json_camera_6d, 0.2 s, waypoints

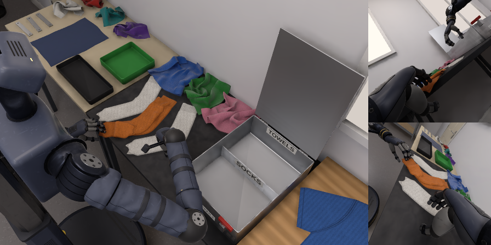R -80 103 1385, 2 61 79, -37 -73 57, 53, tips 15 13 124, 21 81 125, 4 81 125, -12 81 122, -27 82 109. L -383 56 1571, 78 22 59, -58 61 54, 50, tips 15 -14 124, 21 -79 125, 4 -79 125, -12 -80 122, -27 -82 109. Base. Camera 2062, -1 -61 -79
{"right": {"position": [-0.080, 0.103, 1.385], "rotation": [-0.930, 0.300, -0.211, -0.367, -0.734, 0.572], "gripper": 0.053, "thumb": [0.015, 0.013, 0.124], "index": [0.021, 0.081, 0.125], "middle": [0.004, 0.081, 0.125], "ring": [-0.012, 0.081, 0.122], "little": [-0.027, 0.082, 0.109]}, "left": {"position": [-0.383, 0.056, 1.571], "rotation": [0.241, 0.766, -0.596, -0.583, 0.605, 0.542], "gripper": 0.050, "thumb": [0.015, -0.014, 0.124], "index": [0.021, -0.079, 0.125], "middle": [0.004, -0.079, 0.125], "ring": [-0.012, -0.080, 0.122], "little": [-0.027, -0.082, 0.109]}, "base": [0.000, 0.000, 0.000]}

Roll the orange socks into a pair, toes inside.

{"right": {"position": [-0.080, 0.103, 1.385], "rotation": [-0.930, 0.300, -0.211, -0.367, -0.734, 0.572], "gripper": 0.053, "thumb": [0.015, 0.013, 0.124], "index": [0.021, 0.081, 0.125], "middle": [0.004, 0.080, 0.125], "ring": [-0.012, 0.081, 0.121], "little": [-0.027, 0.082, 0.109]}, "left": {"position": [-0.381, 0.055, 1.570], "rotation": [0.241, 0.765, -0.597, -0.583, 0.606, 0.541], "gripper": 0.039, "thumb": [0.015, -0.023, 0.124], "index": [0.021, -0.071, 0.125], "middle": [0.004, -0.071, 0.125], "ring": [-0.012, -0.071, 0.122], "little": [-0.027, -0.074, 0.109]}, "base": [0.000, 0.000, 0.000]}
